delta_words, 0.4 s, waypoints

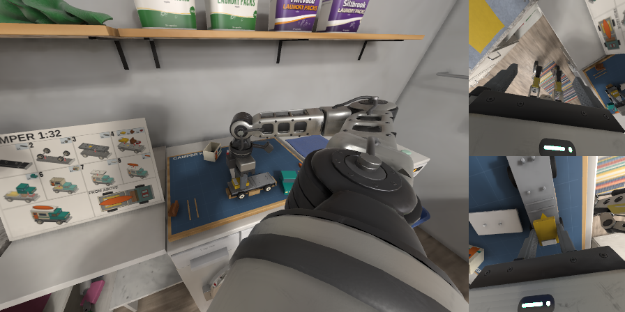R 21 392 392, 0 100 0, 34 0 -94, 38. L -408 125 47, 0 100 0, 53 0 85, 110. Base. Head -58 36. Camera 469, 0 59 81, 100 0 0

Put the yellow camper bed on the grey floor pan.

R down 8 tipaway 0 close 4 L right 0 B500500500
